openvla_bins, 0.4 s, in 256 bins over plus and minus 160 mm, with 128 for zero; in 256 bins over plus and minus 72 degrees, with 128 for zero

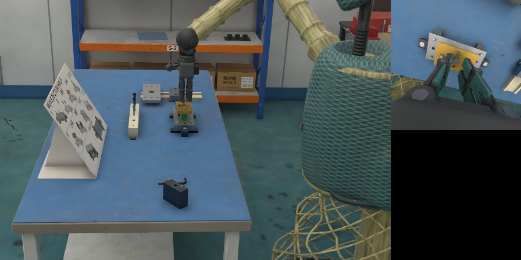R -40 -137 2213, -4 91 42, -9 -42 90, 24. Base. Camera 922, 3 -91 -42

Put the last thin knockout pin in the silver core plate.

59 117 119 128 129 128 61 128 128 128
